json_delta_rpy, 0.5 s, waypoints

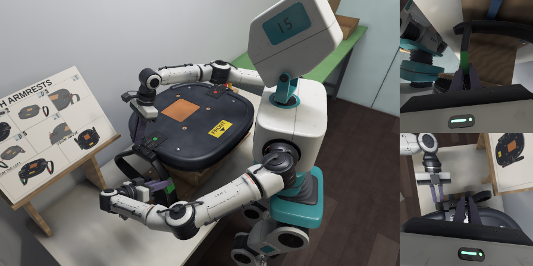R 585 148 330, 23 30 -93, 80 -60 1, 10. L 459 187 171, -43 -80 -42, 89 -30 -33, 16. Base. Camera 86 817 1057, 25 -71 -66, -95 -31 -3

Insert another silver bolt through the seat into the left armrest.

{"right": {"position": {"x": 0.4, "y": 0.1, "z": -4.7}, "rotation": {"roll": 0.1, "pitch": 0.0, "yaw": -0.1}, "grip": 0.00}, "left": {"position": {"x": 0.2, "y": 0.2, "z": 1.1}, "rotation": {"roll": -0.4, "pitch": -0.8, "yaw": 0.0}, "grip": 0.00}, "base": {"forward": 0.0, "left": -0.1, "turn_left": 0.0}}
